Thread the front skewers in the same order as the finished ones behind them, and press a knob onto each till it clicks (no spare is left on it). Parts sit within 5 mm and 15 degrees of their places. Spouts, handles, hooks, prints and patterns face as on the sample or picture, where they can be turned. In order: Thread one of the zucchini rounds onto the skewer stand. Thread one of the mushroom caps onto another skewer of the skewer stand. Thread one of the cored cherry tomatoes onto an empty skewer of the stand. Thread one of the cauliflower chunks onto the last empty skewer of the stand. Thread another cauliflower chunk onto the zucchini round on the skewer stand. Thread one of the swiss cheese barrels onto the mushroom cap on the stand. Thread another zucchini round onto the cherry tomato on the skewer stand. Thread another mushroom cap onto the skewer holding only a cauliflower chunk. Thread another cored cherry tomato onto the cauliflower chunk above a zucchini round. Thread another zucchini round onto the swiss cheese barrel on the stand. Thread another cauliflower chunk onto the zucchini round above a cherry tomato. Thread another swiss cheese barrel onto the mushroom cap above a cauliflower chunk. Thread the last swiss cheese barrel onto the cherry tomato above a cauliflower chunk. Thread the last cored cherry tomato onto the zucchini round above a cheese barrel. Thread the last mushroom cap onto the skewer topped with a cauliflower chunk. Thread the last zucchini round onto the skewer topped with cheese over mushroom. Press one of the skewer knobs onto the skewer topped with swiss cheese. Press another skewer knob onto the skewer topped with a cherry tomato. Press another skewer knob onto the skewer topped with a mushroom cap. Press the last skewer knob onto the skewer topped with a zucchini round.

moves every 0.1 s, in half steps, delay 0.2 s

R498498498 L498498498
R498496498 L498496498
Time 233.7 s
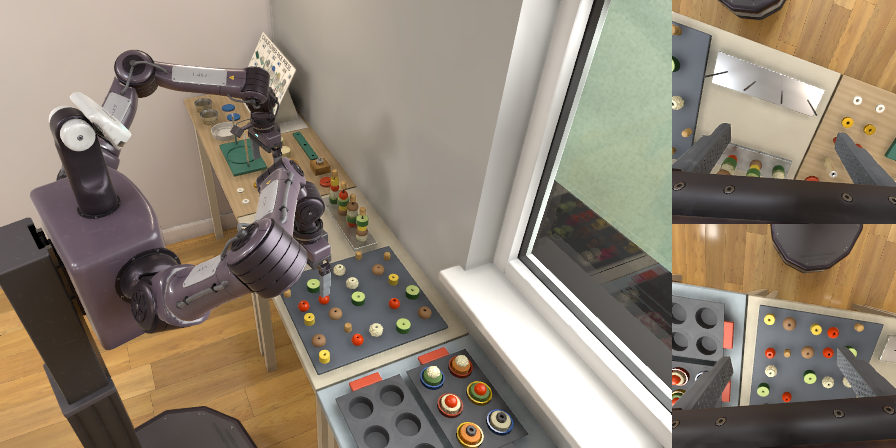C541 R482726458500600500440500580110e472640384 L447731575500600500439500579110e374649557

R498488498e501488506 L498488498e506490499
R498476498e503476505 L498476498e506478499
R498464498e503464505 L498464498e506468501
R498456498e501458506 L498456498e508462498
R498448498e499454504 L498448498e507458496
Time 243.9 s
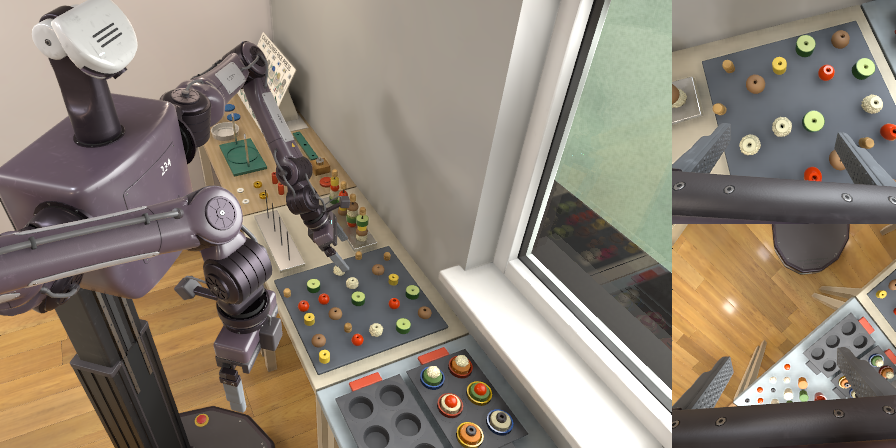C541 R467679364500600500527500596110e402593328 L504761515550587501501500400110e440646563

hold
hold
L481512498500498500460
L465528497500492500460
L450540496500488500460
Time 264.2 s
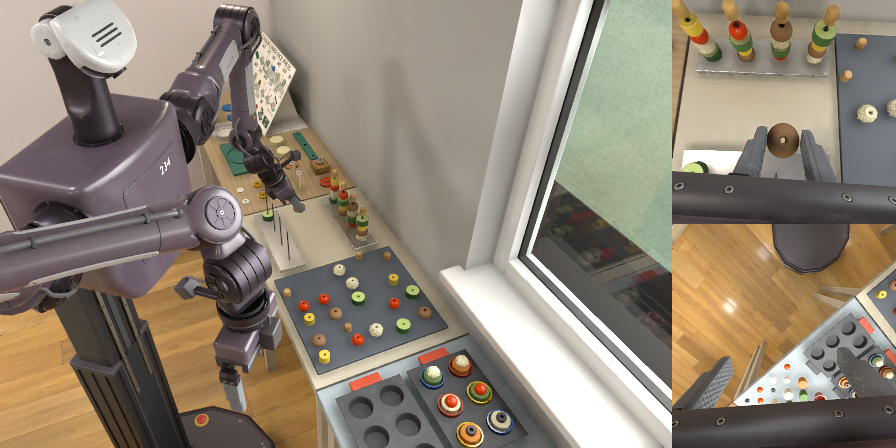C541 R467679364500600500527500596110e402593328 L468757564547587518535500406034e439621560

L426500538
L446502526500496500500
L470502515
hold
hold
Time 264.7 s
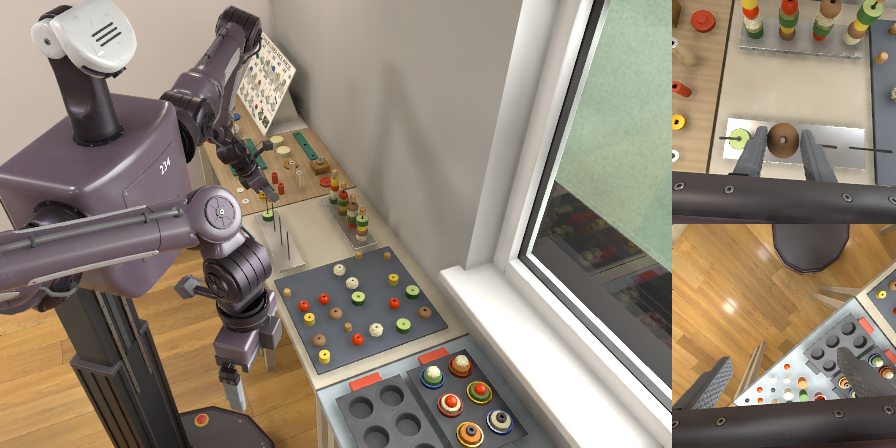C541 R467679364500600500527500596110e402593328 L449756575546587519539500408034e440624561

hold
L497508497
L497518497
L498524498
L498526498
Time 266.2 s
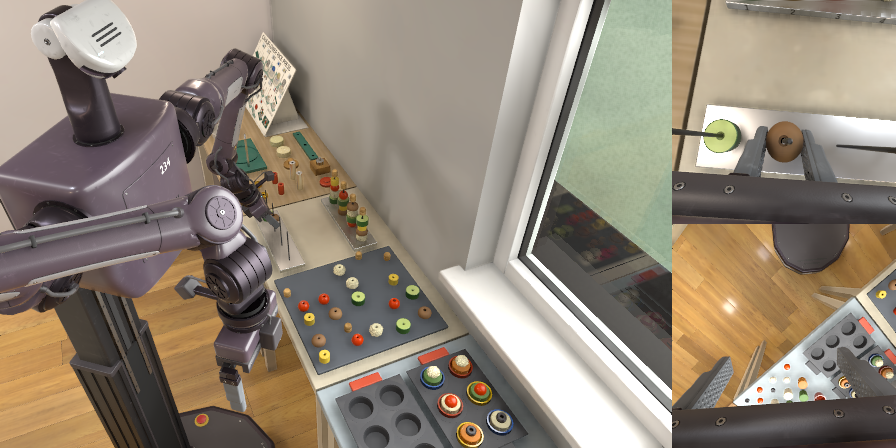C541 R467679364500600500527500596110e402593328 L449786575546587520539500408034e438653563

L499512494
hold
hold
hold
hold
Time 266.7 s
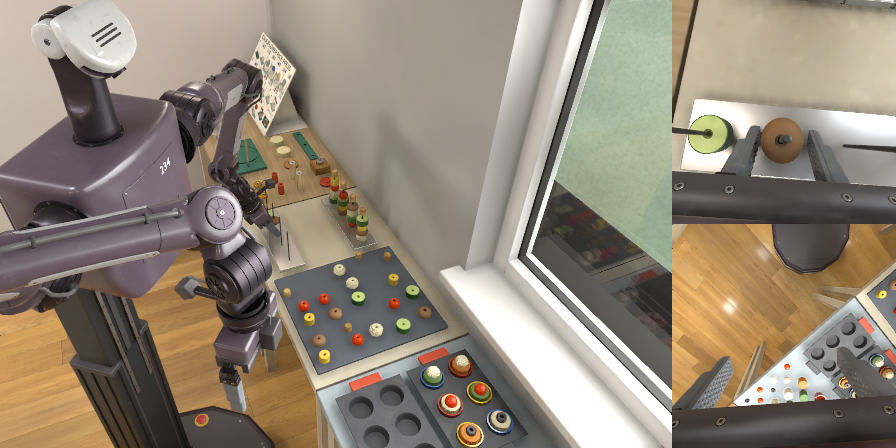C541 R467679364500600500527500596110e402593328 L449790574546587520539500408049e437657562

hold
hold
L496498501
hold
hold
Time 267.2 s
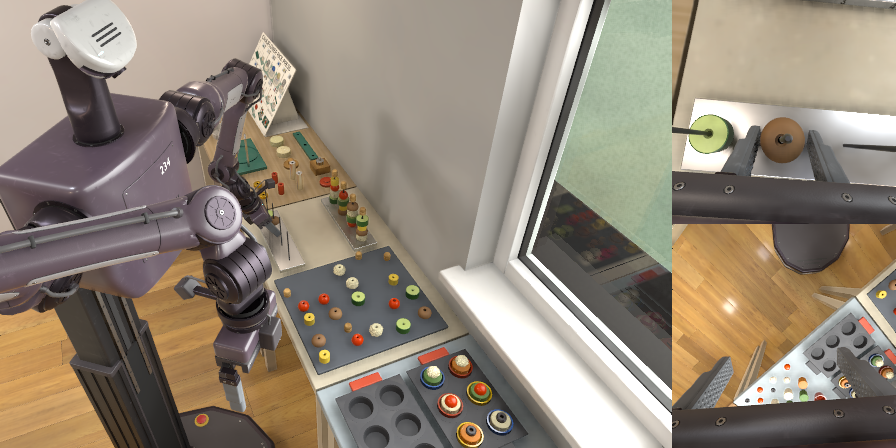C541 R467679364500600500527500596110e402593328 L449790575546587520539500408049e437657562

hold
L498468500
L500438500
L502428502
L504436499
L502460500
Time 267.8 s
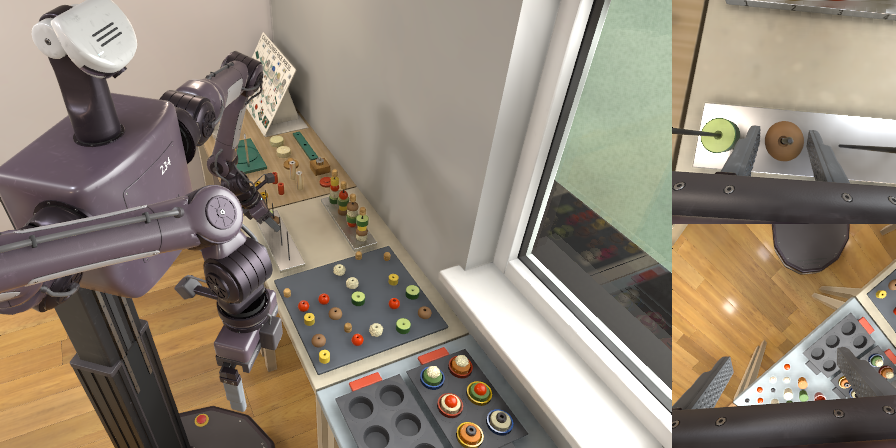C541 R467679364500600500527500596110e402593328 L449783575546587520539501408049e438650563

hold
hold
L498500500500500498464
L498498498
hold
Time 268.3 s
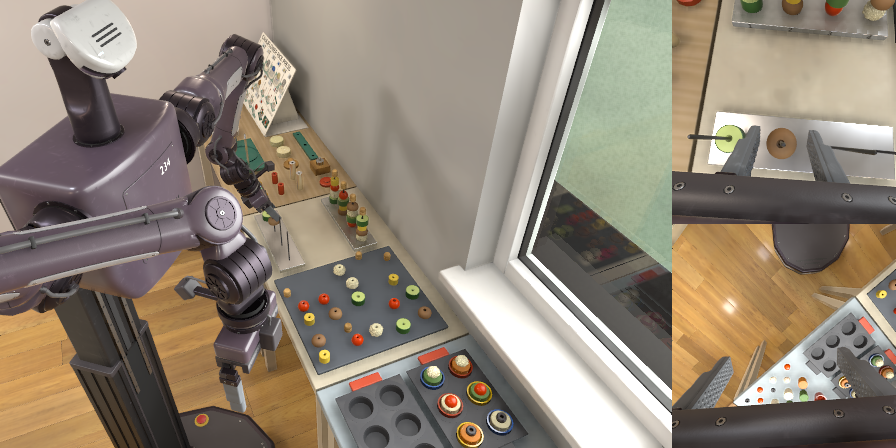C541 R467679364500600500527500596110e402593328 L450774575546587520539500408049e439642563

hold
hold
hold
L498500498
L498508498
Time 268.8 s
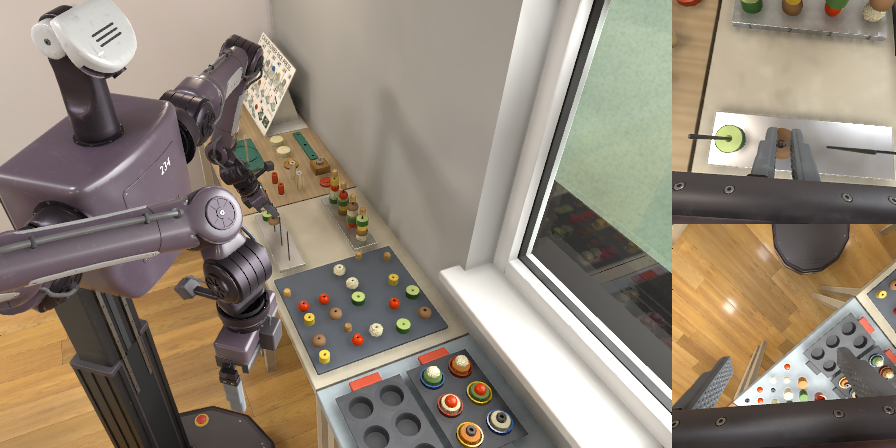C541 R467679364500600500527500596110e402593328 L450774575546586520539500408013e439642563

L498514498
L498518498
L498518500
L498518500
L498522500
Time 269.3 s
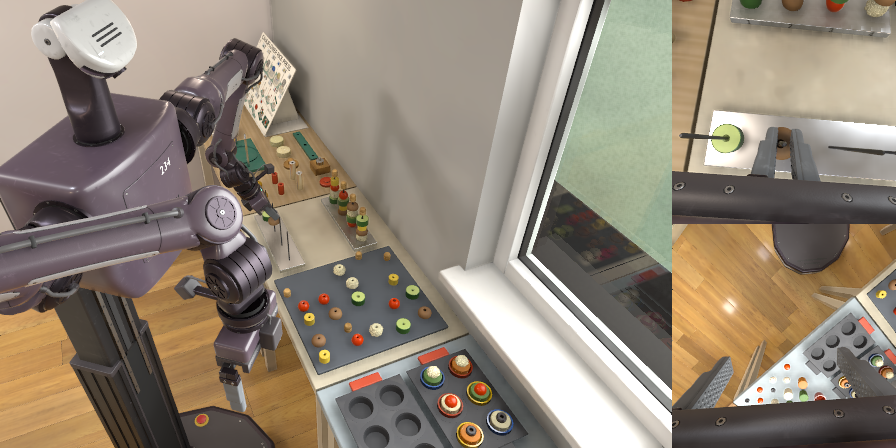C541 R467679364500600500527500596110e402593328 L450778575546586520539500408013e438646563

L498522500
L498522500
L498522500
L496522501
hold
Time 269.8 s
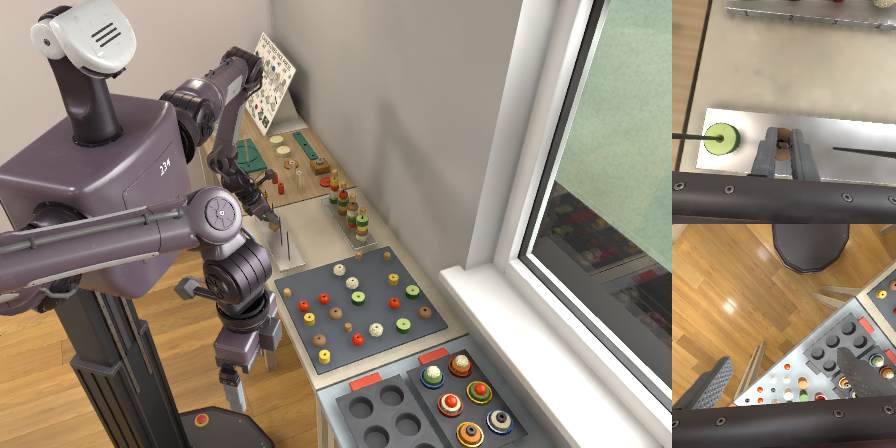C541 R467679364500600500527500596110e402593328 L450783575547586520539500408013e438651563

hold
L498502500
hold
hold
L498474500500500500530
L498444500
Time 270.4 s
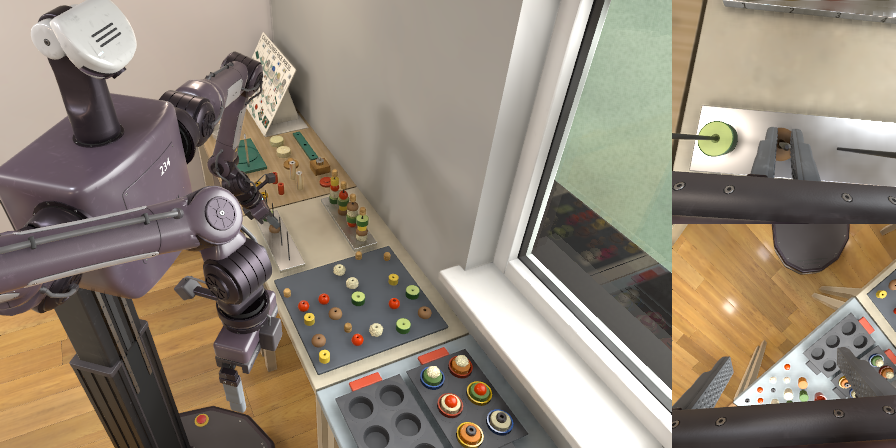C541 R467679364500600500527500596110e402593328 L450785575546586520539500408013e438652563

L498416498
L497400495
L503398485500504500500e502396489
L514406470500506500500e499404484
L529432445500510500500
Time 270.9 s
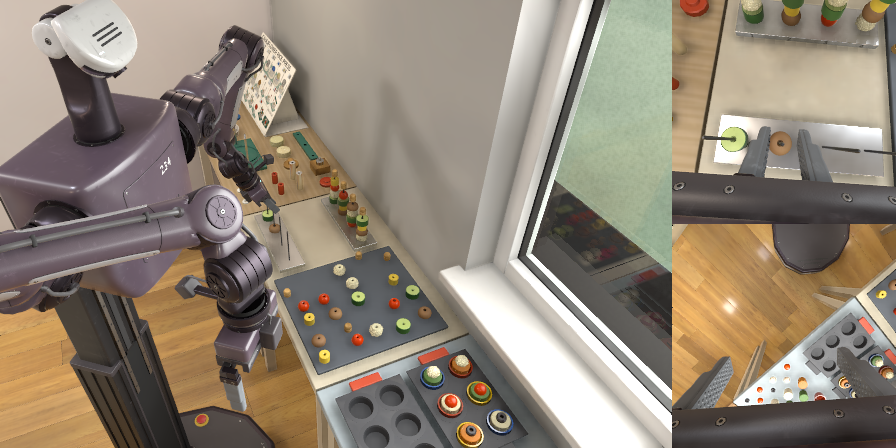C541 R467679364500600500527500596110e402593328 L450766575546587520539500408035e439636563

L540464420500516500500
L548488408500518498500
L550502407500518500500
L547506406500518500500
L547506406500518500500
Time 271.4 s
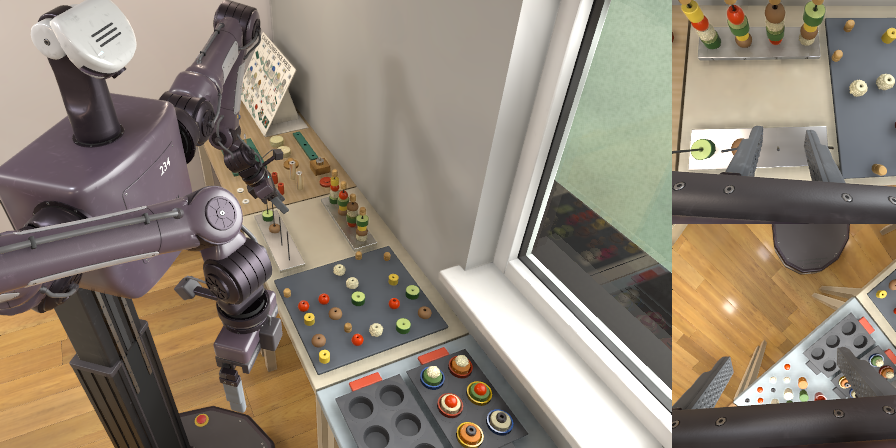C541 R467679364500600500527500596110e402592328 L462754553548587513525500403043e439620560

L547510404498518500500
L545516406498518500500
L546526408500518498500
L543538413500518498500
L540550420500516500500
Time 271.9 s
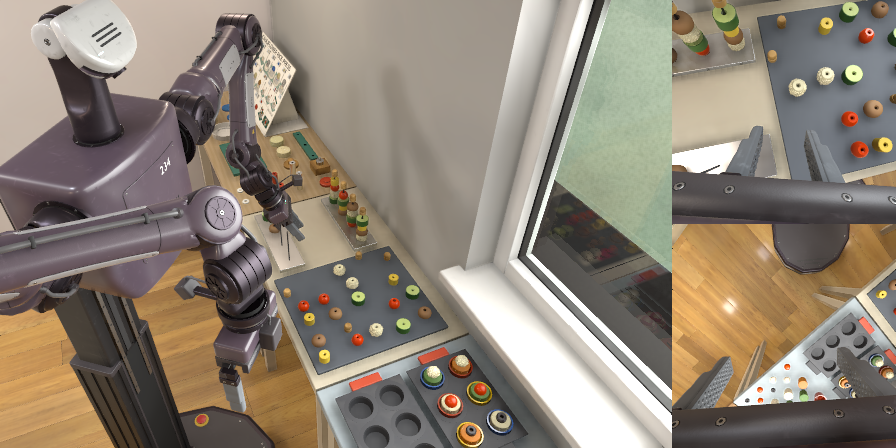C541 R467679364500600500527500596110e402592328 L476758527550587504508500400043e440631562

L539558422500514500500
L537560425500514500500
L534560429500514500500
L528550439500512500500
L519538455500508500500
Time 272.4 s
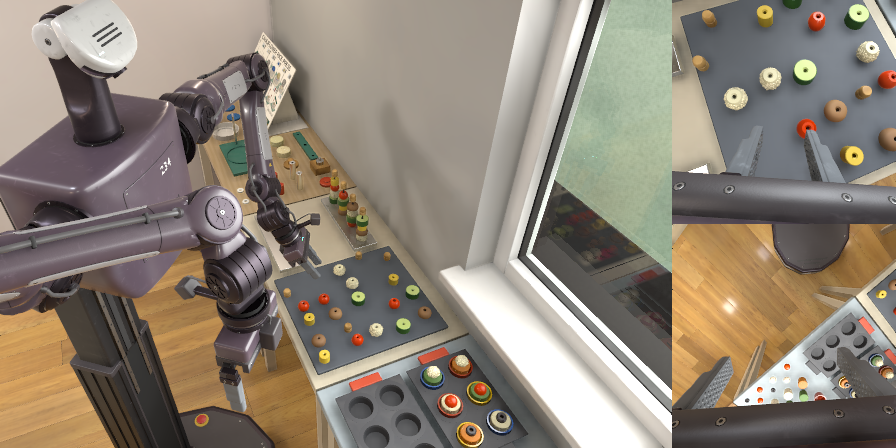C541 R467679364500600500527500596110e402593328 L487775506550587497493500400043e442657561

L509518478
L501504494
hold
hold
L496520499
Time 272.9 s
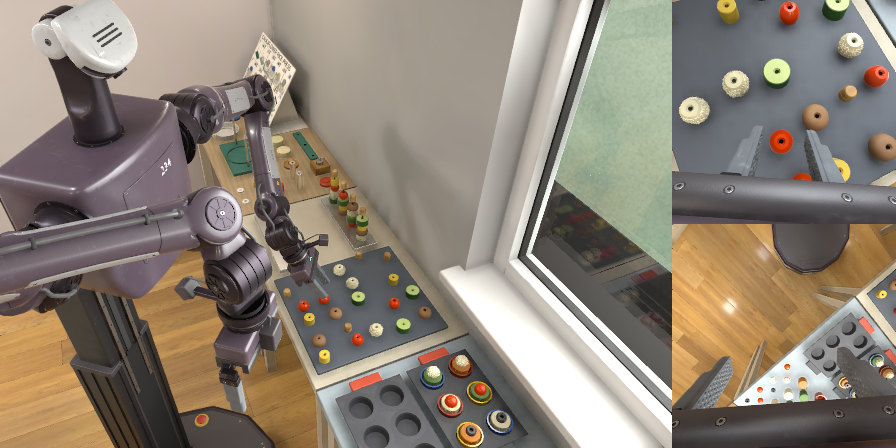C541 R467679364500600500527500596110e402593328 L490780500550587495490500401043e443665559

L496542499500500500496
L496542499
L498532498
L498520500
L496510501500500500496
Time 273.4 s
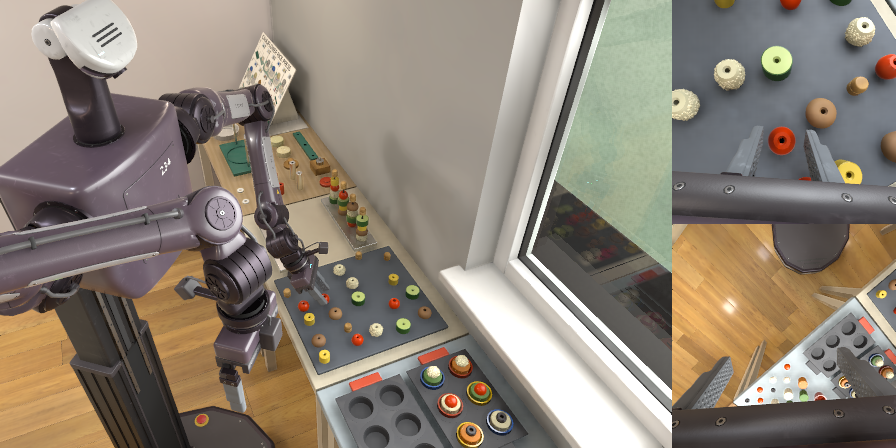C541 R467679364500600500527500596110e402593328 L490788499550587495490500401039e443671556

hold
L498500498500500500496
hold
L498498498500500500496
hold
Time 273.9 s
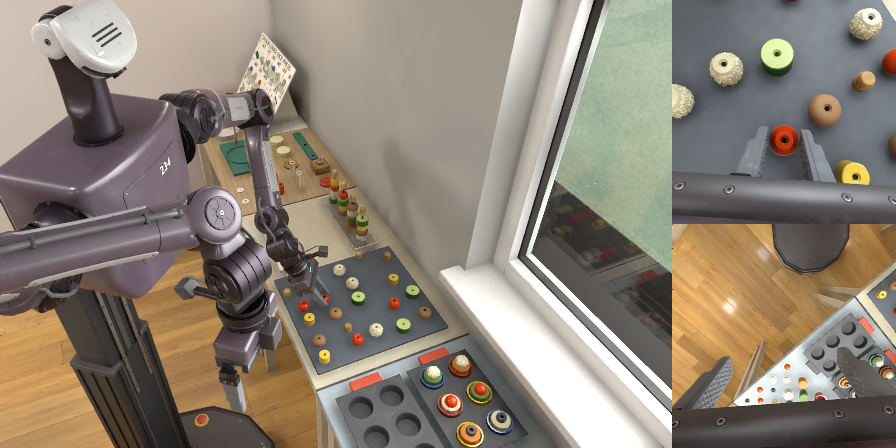C541 R467679364500600500527500596110e402593328 L490790500550587495490500401032e443673556

L498498500500500500496
L498494502500500498506
L493474508500498498506
L486452519500496500500
L477432538500492500506
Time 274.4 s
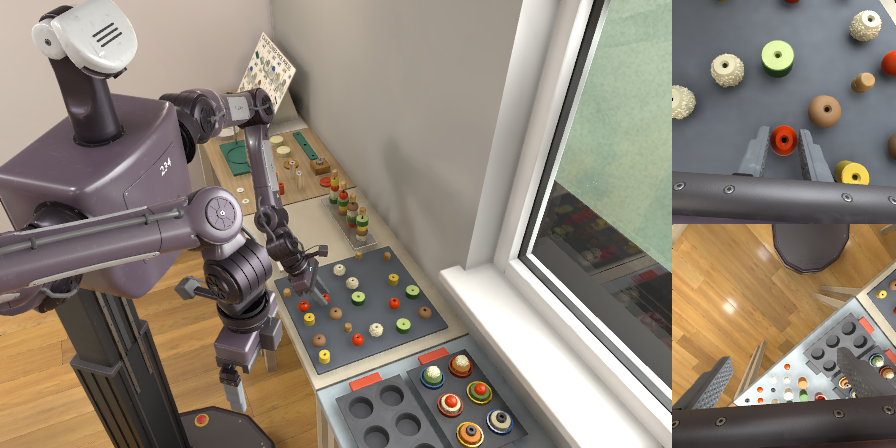C541 R467679364500600500527500596110e402593328 L490789500550586495490500400030e443672556

L470422549500488500500
L464424559500484500500
L461428564500484500500
L459432568500484500500
L458438570500482500500
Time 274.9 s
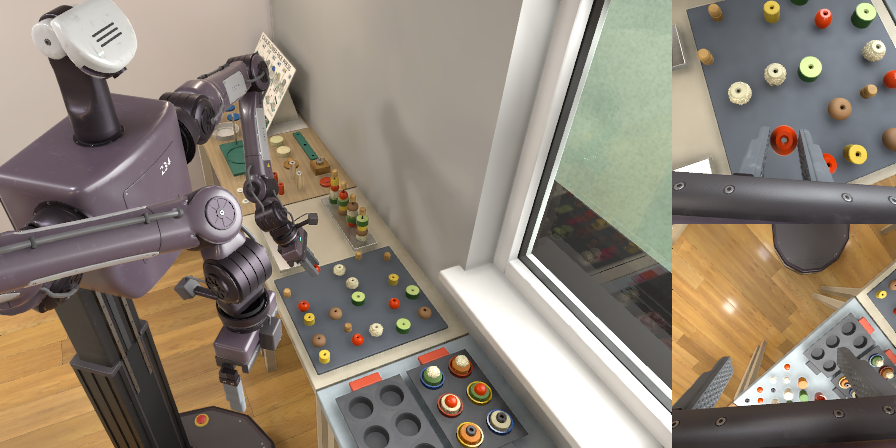C541 R467679364500600500527500596110e402593328 L482770513550587500501500400029e441652562

L453446578502480500500
L450454580502480500500e492426490
L449466585500478498500
L449480587500478498500
L446496591502478500500
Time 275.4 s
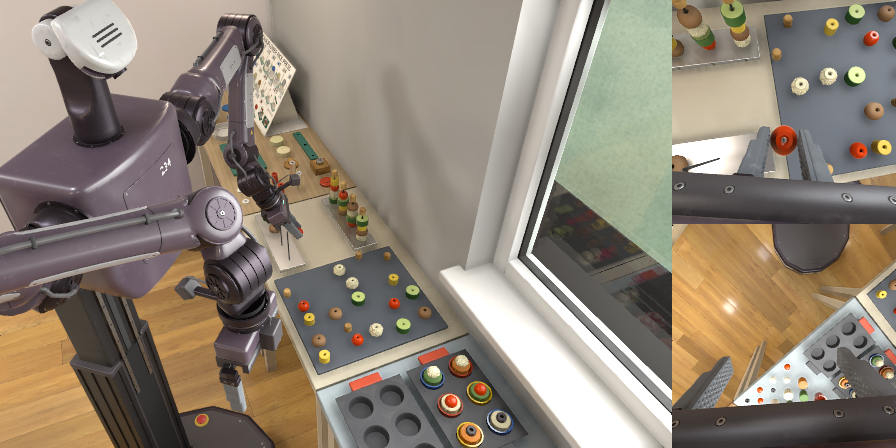C541 R467679364500600500527500596110e402593328 L470755534549587509519500402029e440627561

L447508587500478500500
L456516571500482500500
L468516550500488500500
L483508526502494500500
L493502506
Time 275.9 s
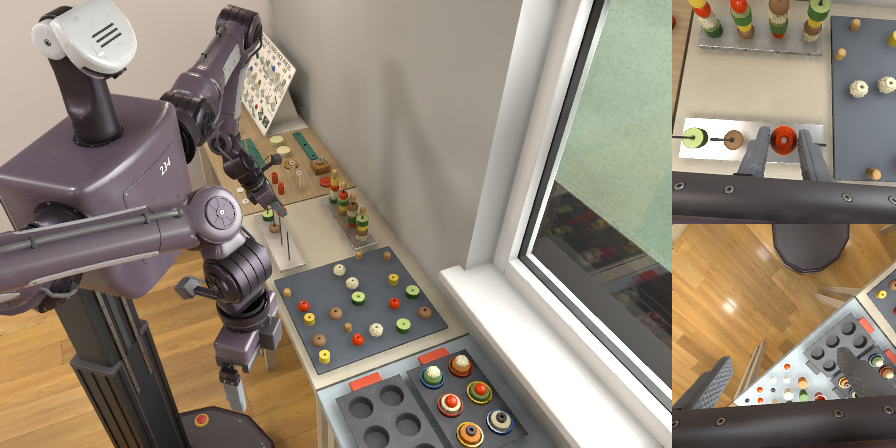C541 R467679364500600500527500596110e402593328 L458756556547587518537499407029e440623560

hold
hold
L498498498
hold
L496504501
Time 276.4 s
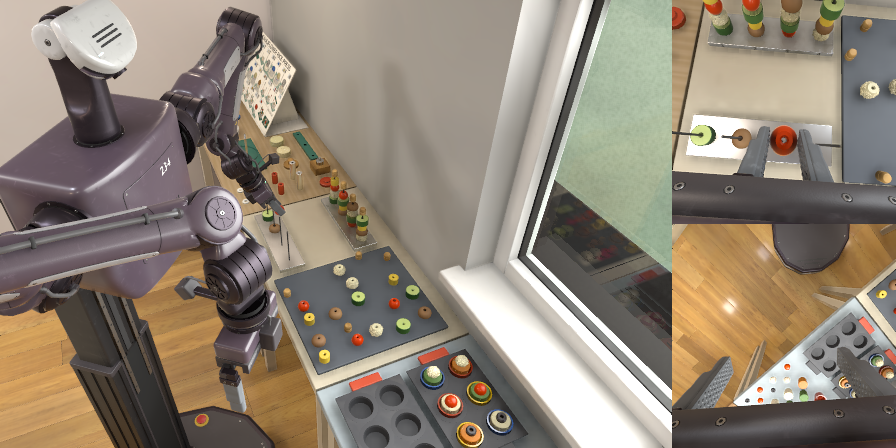C541 R467679364500600500527500596110e402593328 L456757558546586520539500408029e440624561

L496512499
L497520497
L499522496
L498528498
L498538498
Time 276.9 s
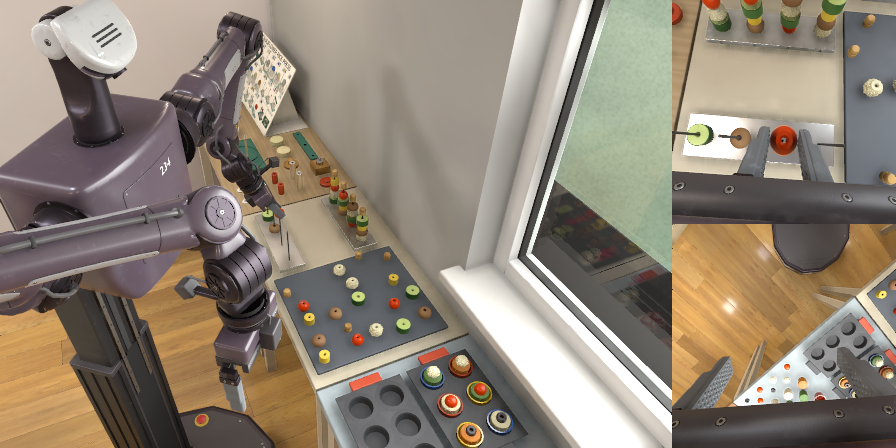C541 R467679364500600500527500596110e402593328 L456760558546586519539500408029e440627561

L498544498
L500546498500500500506
L500548498
L498548498
L498546498
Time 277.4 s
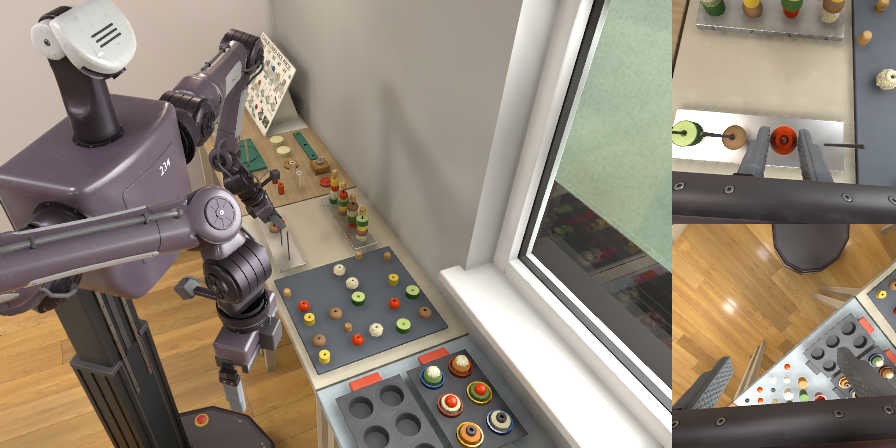C541 R467679364500600500527500596110e402593328 L456771558547586520539500408029e439638563

L498546498
L498546498
L500548498
L500540498
L498526498
